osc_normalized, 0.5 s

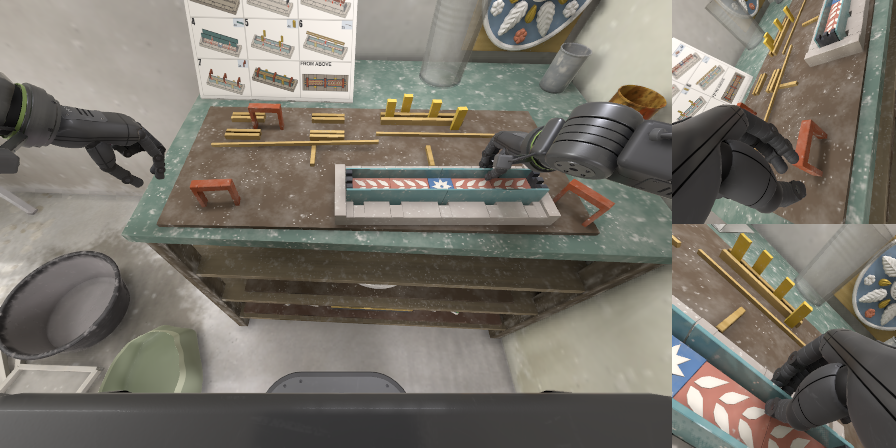R 499 -288 799, 10 0 -99, 99 -3 10, 3, tips 13 31 105, 20 46 105, 6 46 106, -8 36 47, -18 35 43. L 412 280 881, 0 0 -100, -70 71 0, 15, tips 12 -25 105, 20 -53 106, 5 -53 105, -9 -34 55, -18 -33 50. Base. Head 0 56. Camera 123 0 1183, 56 0 -83, 0 -100 0

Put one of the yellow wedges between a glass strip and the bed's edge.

[0.177, 0.006, 0.206, -0.001, 0.022, 0.034, 0.44, -0.001, -0.062, 0.000, 0.000, 0.060, 0.000, -0.002, 0.072, 0.001, 0.001, -0.014, 0.031, 0.004, -0.016, 0.028, 0.000, 0.000, 0.000, 0.000, 0.000, 0.000, 0.62, 0.000, 0.000, 0.000, 0.000, 0.000, 0.000, 0.000, 0.000, 0.000, 0.000, 0.000, 0.000, 0.000, 0.000, 0.000, 0.000, 0.000, 0.000, 0.000, 0.000]
